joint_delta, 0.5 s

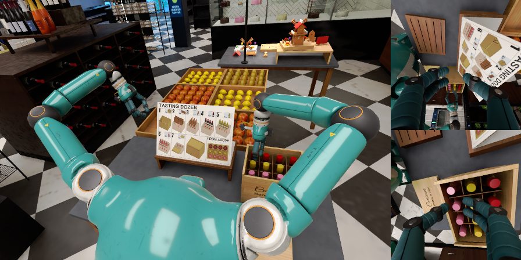R joints 117 65 -104 101 122 -81 59, 417 -199 275, -19 1 -98, 97 -15 -19, 25, tips 0 -21 145, 12 21 147, -12 21 147. L joints 114 91 -91 87 -42 89 23, 435 316 427, 1 -49 -87, 100 1 1, 26, tips 0 22 146, 12 -21 147, -12 -21 147. Torso joints 485. Base. Camera -211 -205 902, 73 31 -61, 31 -94 -11

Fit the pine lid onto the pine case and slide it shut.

R506496547492437452131499t500500500i500500500m500500500 L497498499499500499499501t500500500i500500500m500500500 T501
